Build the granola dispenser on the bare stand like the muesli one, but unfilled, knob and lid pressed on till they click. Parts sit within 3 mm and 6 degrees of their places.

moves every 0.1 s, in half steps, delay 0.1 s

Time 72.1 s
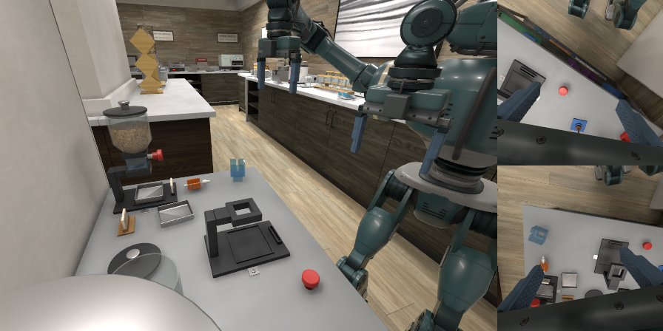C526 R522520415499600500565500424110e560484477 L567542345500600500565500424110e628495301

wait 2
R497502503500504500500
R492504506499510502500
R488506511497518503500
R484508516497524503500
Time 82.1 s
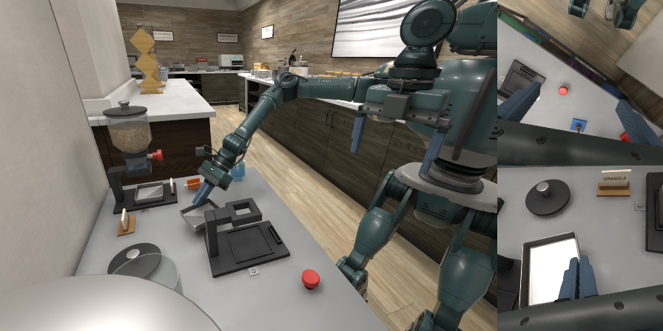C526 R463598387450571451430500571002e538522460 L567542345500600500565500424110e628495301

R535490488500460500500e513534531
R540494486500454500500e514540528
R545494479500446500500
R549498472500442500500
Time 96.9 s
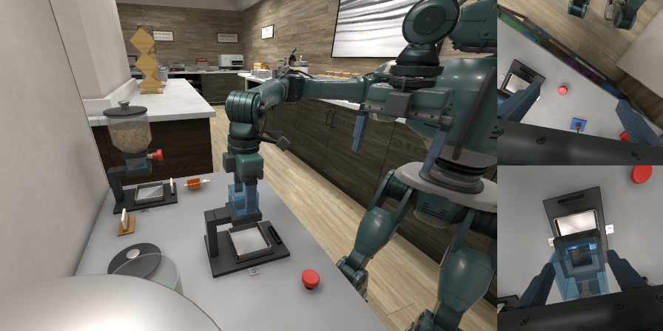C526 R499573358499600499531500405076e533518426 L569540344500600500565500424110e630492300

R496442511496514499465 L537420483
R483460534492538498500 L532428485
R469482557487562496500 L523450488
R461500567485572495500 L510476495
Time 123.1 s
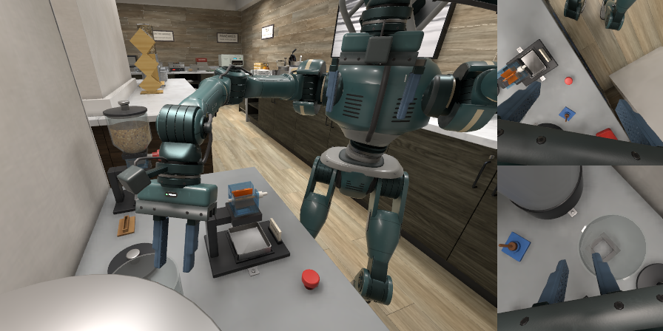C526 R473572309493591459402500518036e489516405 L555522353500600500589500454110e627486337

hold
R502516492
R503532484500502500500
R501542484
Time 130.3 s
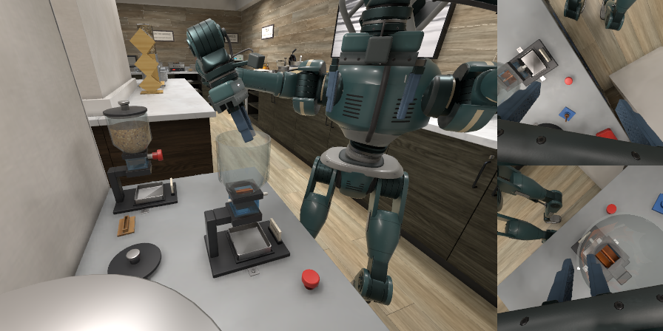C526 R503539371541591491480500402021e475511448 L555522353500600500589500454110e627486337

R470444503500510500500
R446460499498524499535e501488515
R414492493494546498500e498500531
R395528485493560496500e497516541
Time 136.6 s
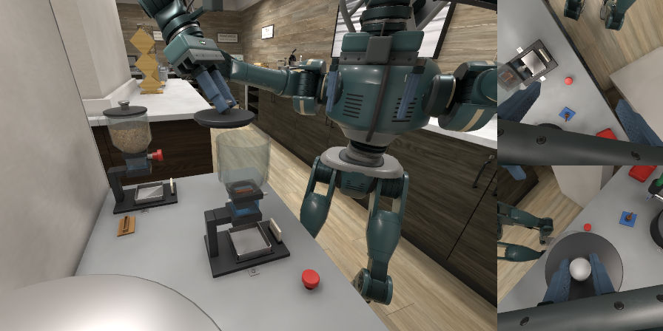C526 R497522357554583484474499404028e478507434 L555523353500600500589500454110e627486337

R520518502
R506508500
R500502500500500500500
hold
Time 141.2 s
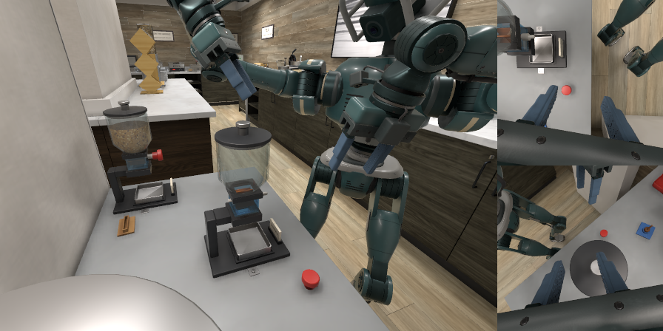C526 R507514369555582487480498402047e477505441 L550552343477594526596518522064e637508325

R585494574 L483600463536434514500
R588500573 L481600462536434514500
R584502567 L481604462533432515500
R573504559 L482602465531434514500
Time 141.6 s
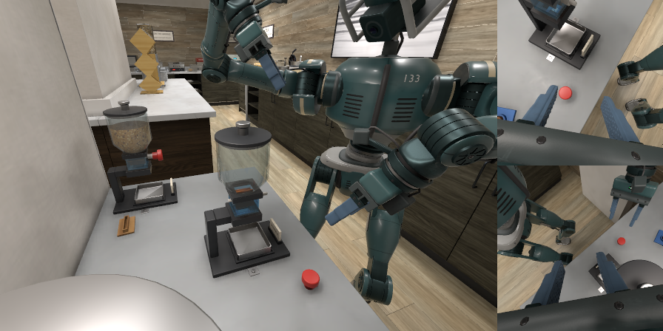C526 R525513384555583487480498402047e476507452 L546574335452582532570514570064e647524322

R557504546 L484604465530440512500
R537500529e501498517 L486592470524450510500
R518500514e501496509 L490574478517462507500
Re501498504 L494548487511476506500
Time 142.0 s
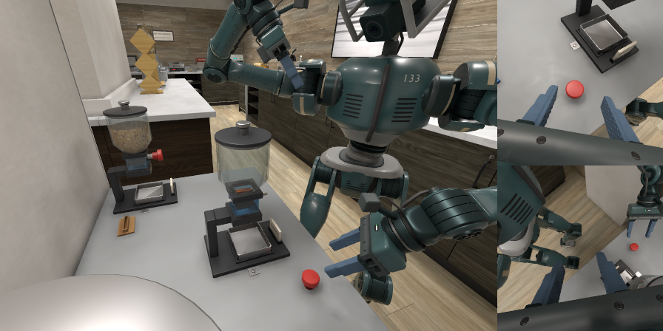C526 R534514391555583488480499402047e476507456 L543594329435572525538501593064e651537323

L497526495
L501508498
hold
hold
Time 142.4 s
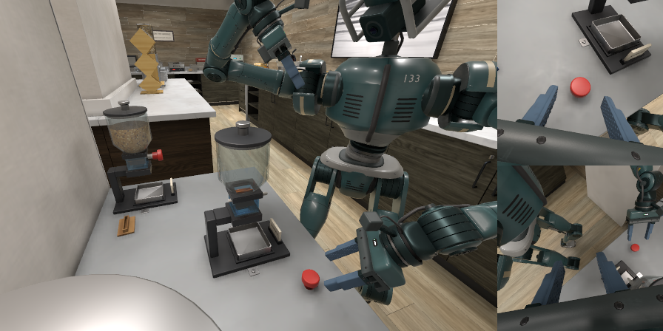C526 R534514391555582488480499402047e476507456 L543597328434571524533500594064e651539324

L491510503500498500500
L482522509
L477528512
L478528510
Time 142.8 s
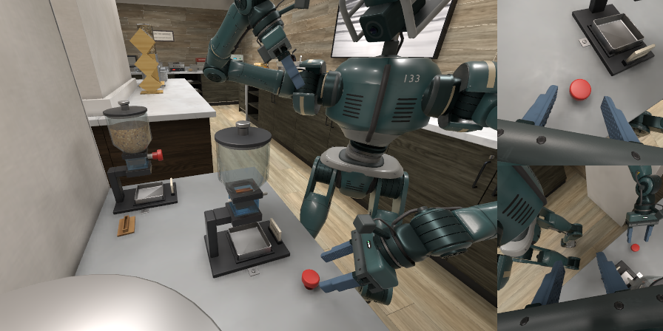C526 R534514391555582488480499402047e476507456 L539601329433571523533500595064e648541324

L480528508
L481530507
L481528507
L486522506
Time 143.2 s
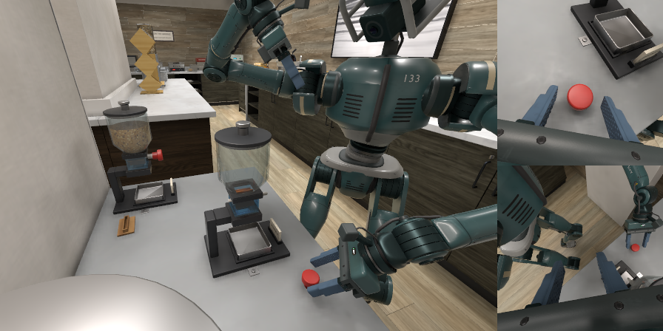C526 R534514391555582488480499402047e476507456 L535607331433571523533500595064e643546326

L491512503
hold
hold
hold
L500498500499500502460
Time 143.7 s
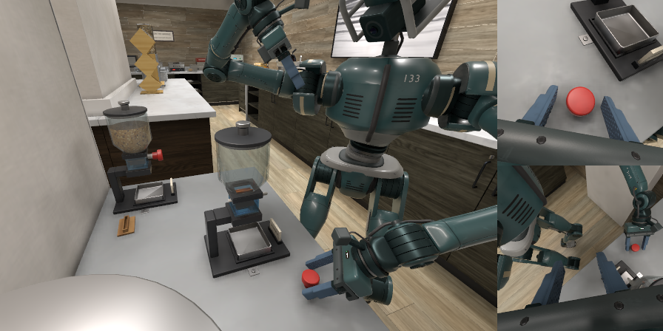C526 R534514391555582488480499402047e476507456 L534609331433571523533500595064e641547327

L500500500499500502460
L500500500500500500460
L500500500500500500460
L500500500500500500460
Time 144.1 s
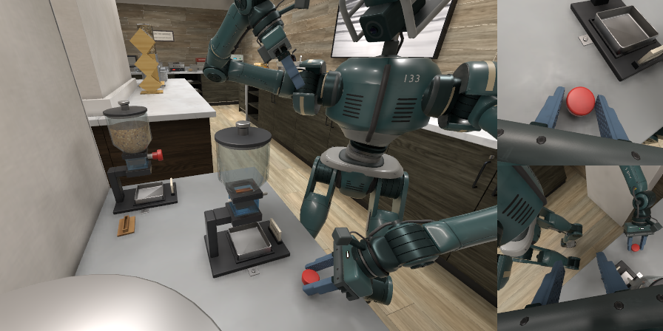C526 R534514391555582488480499402047e476507456 L534609331433570523533500595038e642547327

L502500501500500500462
hold
L500500500
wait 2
L500480500498502499500e500478494
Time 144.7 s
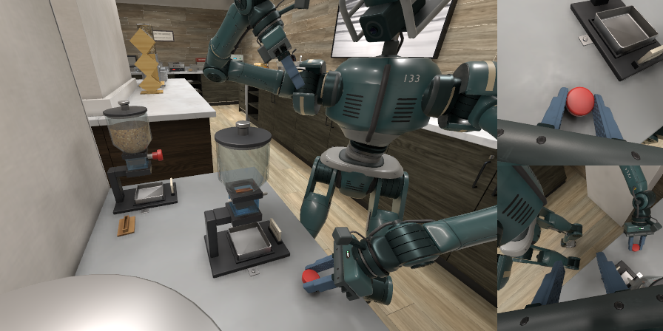C526 R534514391555582488480499402047e476507456 L534609331433570523533500595035e642547327

L499458504493506502500
L497448516477518505500
L495448530461532510500
L495452536454540512500
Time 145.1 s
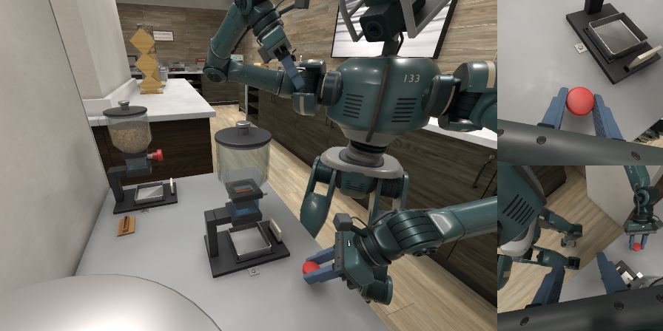C526 R534514391555582488480499402047e476507456 L533600334433571521541513590035e642538324

L495458541454542512500
L495466542454542512500
L495468542452542512500
L495474542454540512500
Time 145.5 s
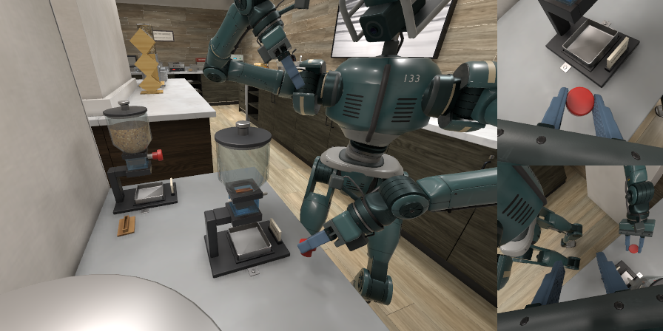C526 R534514391555582488480499402047e476507456 L532591343432571516563546562035e641530323

L495474542454540512500
L493476542454540512500
L490476543451542514500
L492480544452542512500e480478502
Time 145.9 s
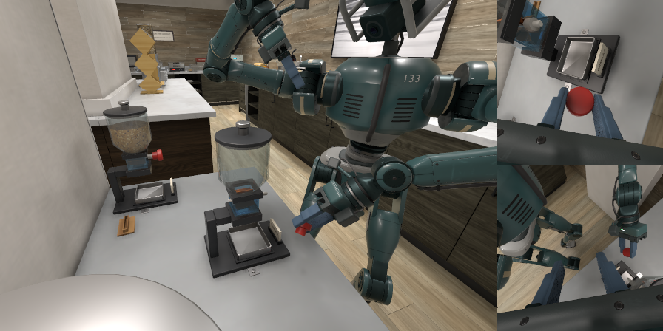C526 R534514391555582488480499402047e476507456 L531586352429569512570568520035e638525324

L490478543452542512500e480474504
L488478544453542514500e475476507
L486480544454540512500
L483480545454540512500
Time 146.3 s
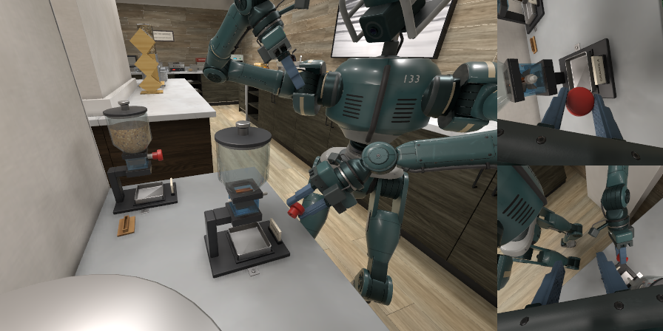C526 R534514391555582488480499402047e476506456 L529581362426566511561574472035e632519325

L480480544454540512500
L473478539454540512500
L467480536454538512500
L467484525465530510500
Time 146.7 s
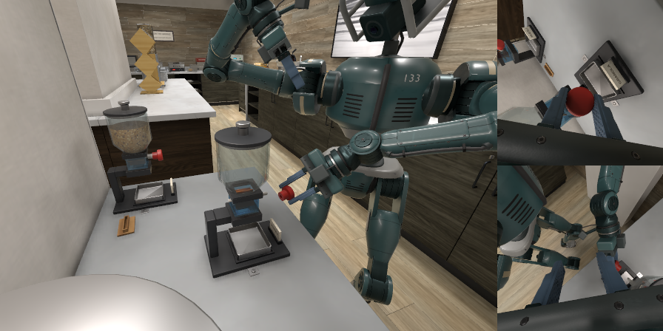C526 R534514391555582488480499402047e476506456 L524577371423563511540561432035e624514328

L470488514475522507500
L484494505486512504500
hold
hold
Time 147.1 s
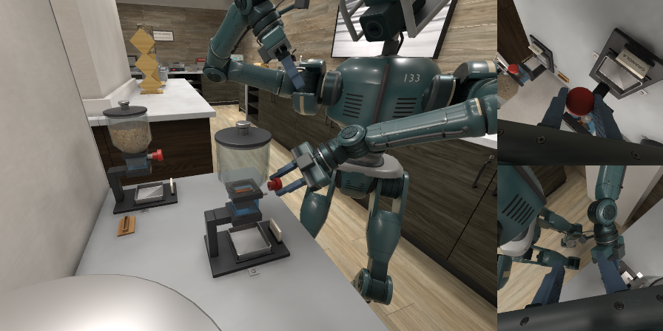C526 R534514391555582488480499402047e476506456 L519575374421561511527550418035e620511331

L504500482e509494497
L505500464e516486495
L500500462e511486497
L493500470500498500500e502494501
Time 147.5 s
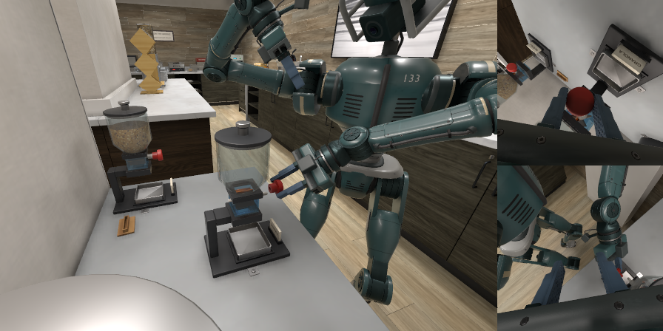C526 R534514391555582488480499402047e476506456 L519575369421561511527550418035e622509330

L494500486e499494502
Le500500500
L500500500
hold
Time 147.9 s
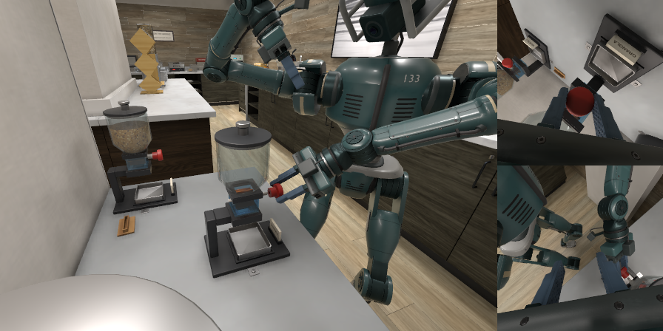C526 R534514391555582488480499402047e476506456 L518575366421561511527550418035e622509330

hold
hold
L494498498499500502500
L489498496
L485500495
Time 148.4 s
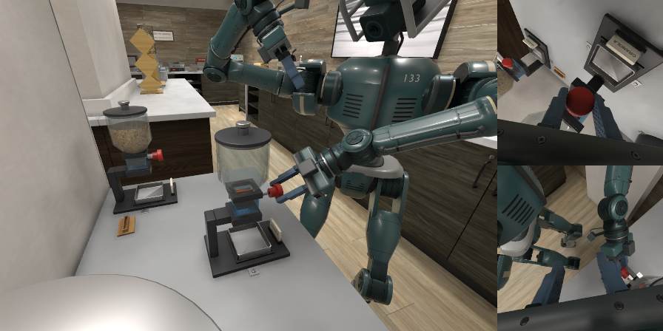C526 R534514391555582488480499402047e476506456 L518575366421560511527550418035e621509330

L483500494
L483500493e484486512
L485500495e486488510
L490500497
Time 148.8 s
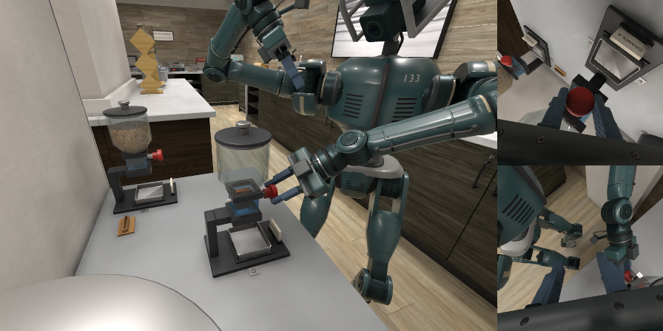C526 R534514391555582488480499402047e476507456 L514575365421560511527550418035e618507332

hold
hold
L492500498
L487500496
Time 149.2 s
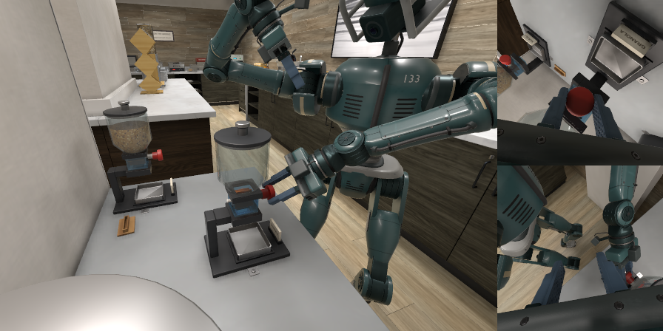C526 R534514391555582488480499402047e476507456 L513575365421560511527550418035e617507333

L483498493
L480500491
L476504490499500502500
L472504489
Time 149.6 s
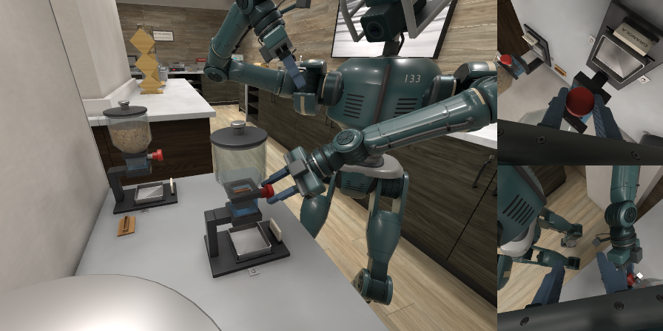C526 R535514391555583488480499402047e476507456 L513574365421561512527551418036e616505334

L466504487
L463506486
L465510485
hold
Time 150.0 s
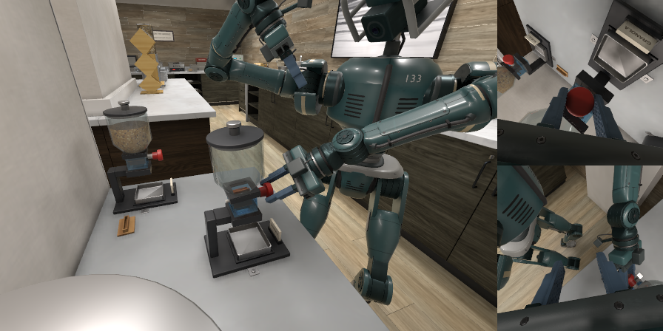C526 R535514391555583488480499402047e476507456 L512573365421560513525551418036e615503335

hold
L480512489
L494512494
R494502498 L503514497
L511510499
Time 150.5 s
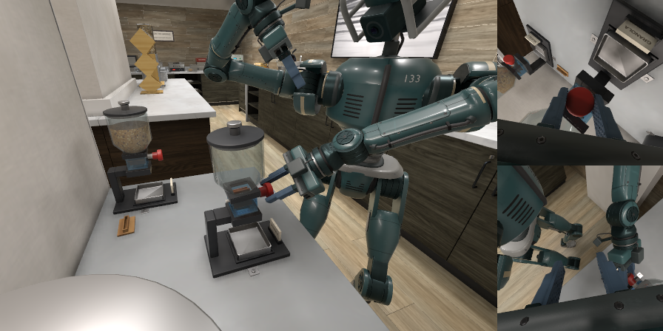C526 R534514391555582488480499402047e476507456 L512574365420559512525551418036e617507333

L514508502
L512506502
L508504501
hold
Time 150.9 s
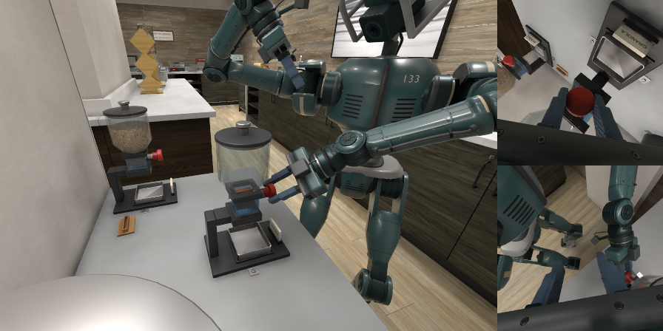C526 R534514391555582488480499402047e476507456 L514574365420559512525551417036e619509331

hold
L503504497
L499504496
L497506495
L496506494501498496520
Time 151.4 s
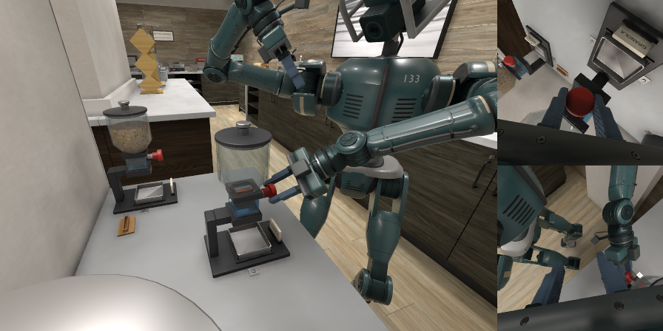C526 R534514391555582488480499402047e476507456 L514574365420559512525551417036e619508332

hold
hold
hold
L502498501
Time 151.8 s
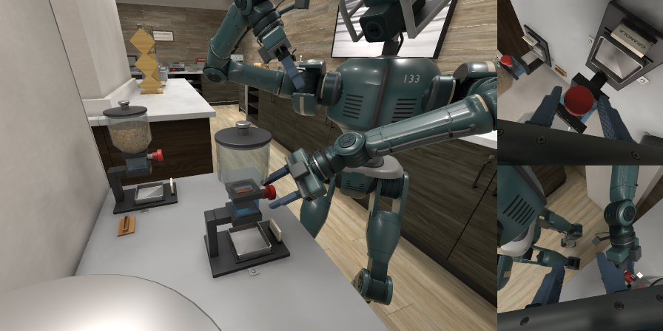C526 R534514391555582488480499402047e476507456 L513575364421560512526551418056e618507332

L513492500
L525484500
L538478500
L546476500
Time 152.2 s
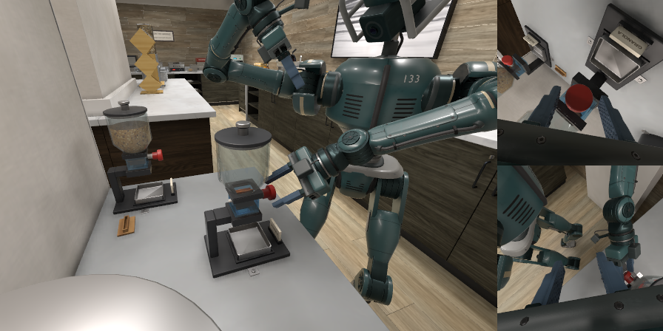C526 R534514391555582488480499402047e476507456 L517573364421560512526551418056e623505331

L552474500
L556472501
L548478501
L534484500
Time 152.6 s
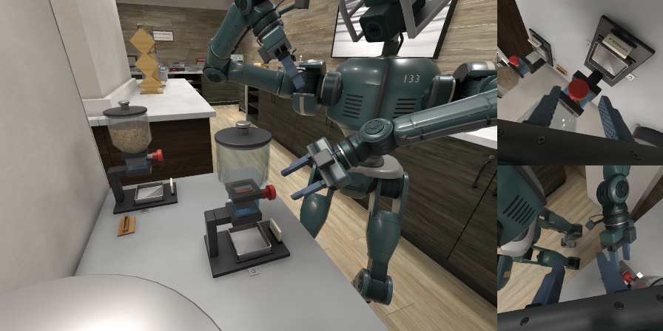C526 R534514391555582488480499402047e476507456 L529567365421560512526551418056e634501328

L516492501
hold
hold
hold
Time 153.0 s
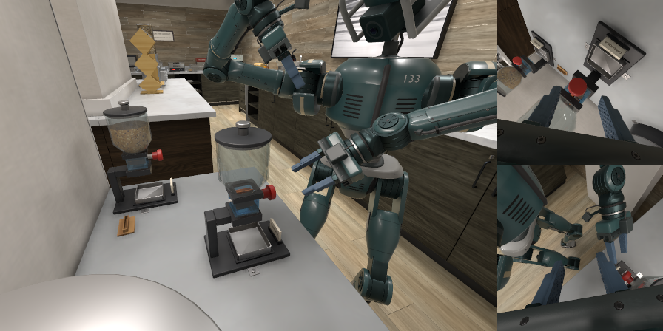C526 R534514391555582488480499402047e476507456 L532565365421560512526551418056e636500328

hold
hold
hold
hold
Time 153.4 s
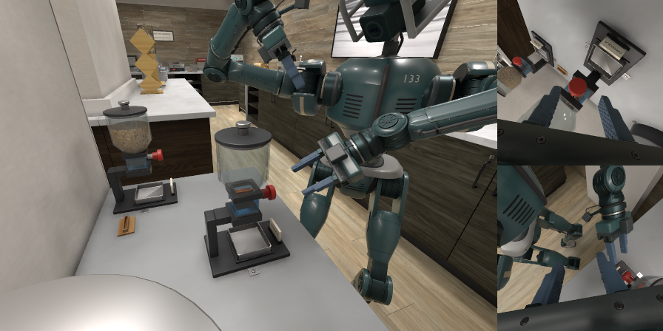C526 R534514391555582488480499402047e476507456 L532565365421560512526551418056e635500328

hold
hold
hold
hold
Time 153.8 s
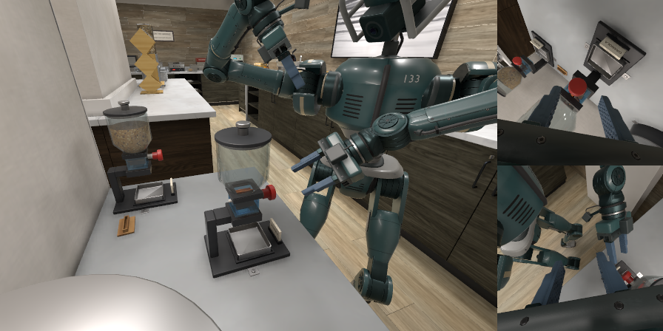C526 R534514391555582488480499402047e476507456 L532565365421560512526551418056e635500328

done
